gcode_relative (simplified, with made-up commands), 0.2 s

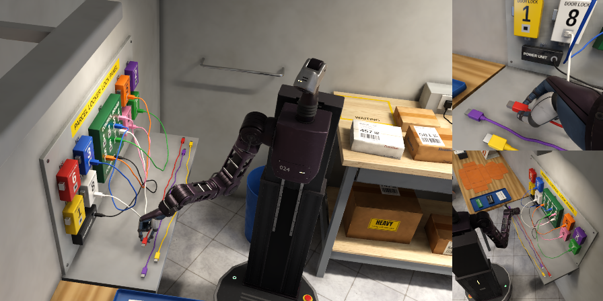R 387 -447 905, 57 3 -82, 12 -99 4, 5, tips 13 26 104, 13 49 105, 5 37 54, -8 34 49, -18 35 44. Base. Camera 1429 54 2152, -79 -18 -59, -28 96 8

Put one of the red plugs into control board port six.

G91 G1 X-5.8 Y-2.6 Z26.2 A-3.8 B-1.2 C-5.4 S0.0
